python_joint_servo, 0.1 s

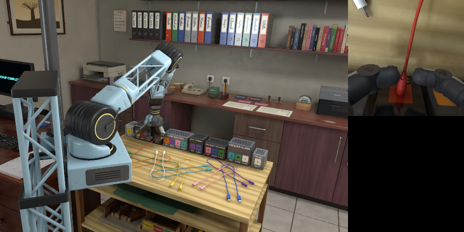R joints -35 64 35 83 -45 44 -51, 478 666 847, 0 6 -100, -73 68 4, 15, tips 0 -20 158, 30 124 157, 0 18 160, -30 124 157. Torso joints 584. Base. Camera -9 -986 1565, 33 89 -31, 94 -34 4
arm.servo_j([-0.616, 1.117, 0.619, 1.447, -0.780, 0.769, -0.889])
arm.gripper.move(0.015)
arm.move_thumb(0.000, -0.020, 0.158)
arm.move_index(0.030, 0.124, 0.157)
arm.move_middle(0.000, 0.018, 0.160)
arm.move_ring(-0.030, 0.124, 0.157)
torso.move(0.584)
base.move(0.000, 0.000, 0.000)

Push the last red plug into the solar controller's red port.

arm.servo_j([-0.614, 1.111, 0.621, 1.452, -0.778, 0.771, -0.889])
arm.move_index(0.030, 0.125, 0.157)
arm.move_ring(-0.030, 0.125, 0.157)
